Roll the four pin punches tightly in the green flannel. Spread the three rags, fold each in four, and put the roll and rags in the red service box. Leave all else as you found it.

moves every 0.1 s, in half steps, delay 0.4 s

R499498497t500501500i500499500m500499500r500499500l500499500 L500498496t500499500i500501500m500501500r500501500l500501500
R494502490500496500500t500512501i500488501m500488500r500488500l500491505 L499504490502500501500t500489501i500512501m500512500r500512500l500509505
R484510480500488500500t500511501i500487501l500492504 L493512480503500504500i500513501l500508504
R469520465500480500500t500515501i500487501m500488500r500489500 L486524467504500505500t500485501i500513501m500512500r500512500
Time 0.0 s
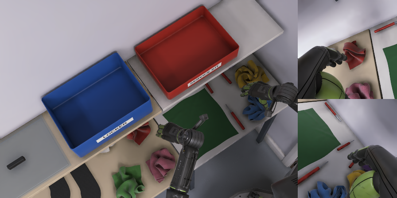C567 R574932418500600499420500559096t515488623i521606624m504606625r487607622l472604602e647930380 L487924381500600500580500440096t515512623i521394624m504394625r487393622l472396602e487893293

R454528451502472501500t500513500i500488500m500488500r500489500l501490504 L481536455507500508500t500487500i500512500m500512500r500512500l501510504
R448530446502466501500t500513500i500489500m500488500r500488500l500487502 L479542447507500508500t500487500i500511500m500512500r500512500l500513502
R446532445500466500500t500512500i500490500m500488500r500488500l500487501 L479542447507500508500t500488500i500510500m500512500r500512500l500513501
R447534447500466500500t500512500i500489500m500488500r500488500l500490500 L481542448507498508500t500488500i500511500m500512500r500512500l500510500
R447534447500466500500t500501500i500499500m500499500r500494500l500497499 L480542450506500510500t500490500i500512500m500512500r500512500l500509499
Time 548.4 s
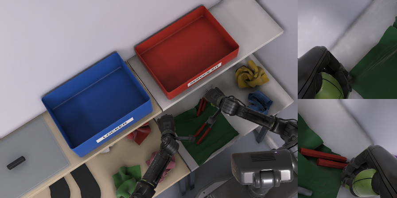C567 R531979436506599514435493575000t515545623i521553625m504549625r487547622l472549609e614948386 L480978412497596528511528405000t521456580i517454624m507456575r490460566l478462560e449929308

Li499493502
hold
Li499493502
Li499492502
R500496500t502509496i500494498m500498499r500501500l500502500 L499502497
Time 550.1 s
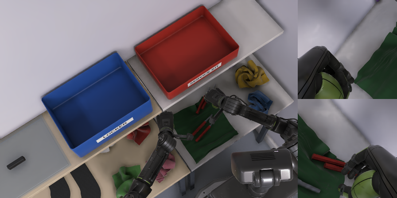C567 R530971429502600508434495575017t515531624i521563625m504563625r487564622l472566609e614948386 L480971412499596527503527404000t521456580i517452625m507456575r490460566l478462560e445923308

R481504436492490502500 L507478435500524500500
R485510453495492502500 L507478438498524499500
R492516470495494502500 L507478438498524499500
R497520485 L506480444498522499500
R499518493 L507484456497516501500
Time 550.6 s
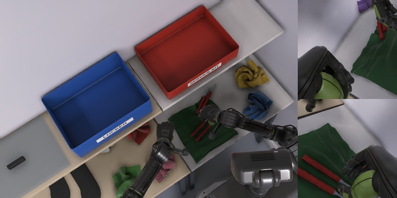C567 R523969409498600500426498567018t515531624i521563625m504563625r487564622l472566609e611952380 L481965398504596527486527405000t521456580i517452625m507456575r490460566l478462560e436914296

R501512498 L504490472497510501500
hold
hold
L503498499500500500500
hold
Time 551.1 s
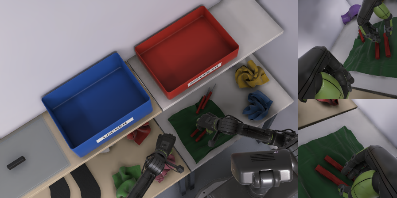C567 R520974399497600496422500563018t515531624i521563625m504563625r487564622l472566609e611953376 L483960381509597524465526410000t521456580i517452625m507456575r490460566l478462560e432902284

hold
R503500499
R503502499
R503504499
R503506499
R504508497
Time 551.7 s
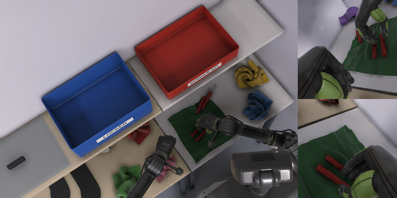C567 R520974399497600496422500563018t515531624i521563625m504563625r487564622l472566609e611953376 L483959379510597524464526410000t521456580i517452625m507456575r490460566l478462560e431901283

R504508497
R503508499
R501508498
R501506498
R501504498500502500500m500501501
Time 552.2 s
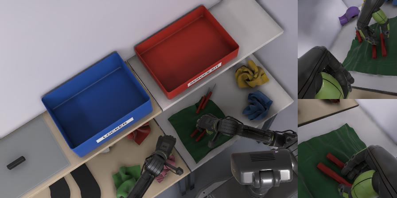C567 R520977399497600496422500563018t515531624i521563625m504563625r487564622l472566609e612954375 L483959379510597524464526410000t521456580i517452625m507456575r490460566l478462560e431901283

hold
Rm500502502
Rm500503502
hold
Rm500503501
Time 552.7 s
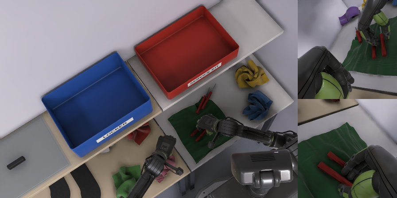C567 R520978399496600496423500563017t515531624i521563625m504562624r487564622l472566609e612954375 L483959379510597524464526410000t521456580i517452625m507456575r490460566l478462560e431901283

R503504499m500504501
hold
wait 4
Rt500504500i500495500m500496500r500495500l500495500
Rm500495500
Rt500504500i500495500r500495500l500495500
